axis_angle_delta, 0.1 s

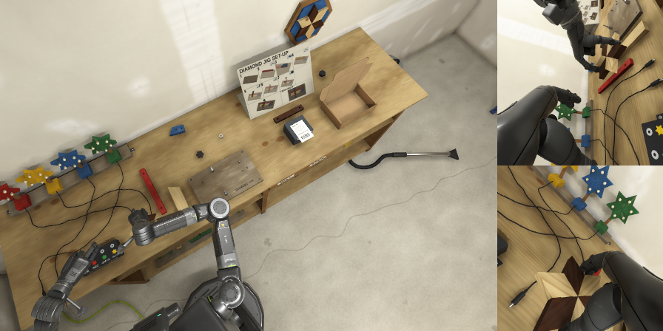R 545 -108 160, 3 0 -100, 100 0 3, 84, tips 15 -3 125, 23 95 126, 6 98 126, -10 43 56, -22 42 51. L 552 119 244, 58 -10 -81, -16 96 -24, 96, tips 15 12 123, 24 -105 124, 6 -106 125, -10 -40 66, -22 -39 60. Base. Camera 36 -327 1409, 29 -23 -93, -68 -74 -3

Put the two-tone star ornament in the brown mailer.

right position: 0.0 -0.1 0.0; rotation: 0.99 -0.12 0.11 0.1; gripper: 6.9; thumb: -0.1 2.0 0.1; index: 0.1 -1.2 0.1; middle: -0.1 -1.1 0.0; ring: 0.0 -0.1 0.0; little: 0.0 0.0 0.0
left position: 0.0 -0.1 0.0; thumb: 0.0 0.0 0.0; index: 0.0 0.0 0.0; middle: 0.0 0.0 0.0; ring: 0.0 0.0 0.0; little: 0.1 0.0 0.1
base: -0.2 -2.1 -0.2
